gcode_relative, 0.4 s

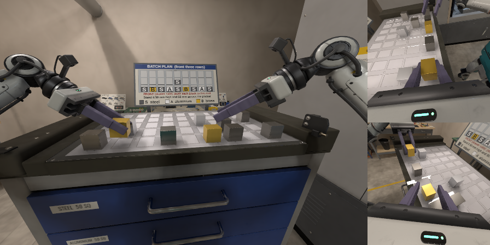R 549 -103 343, 31 76 -57, 93 -38 0, 60. L 529 201 306, 15 -77 -62, -98 -18 -1, 42. Base. Head 2 19. Camera 164 3 448, 94 3 -33, 3 -100 0

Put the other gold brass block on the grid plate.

T2 G91 G1 X-4.5 Y1.5 Z-24.6 A-0.1 B0.1 C-1.2 S32.2
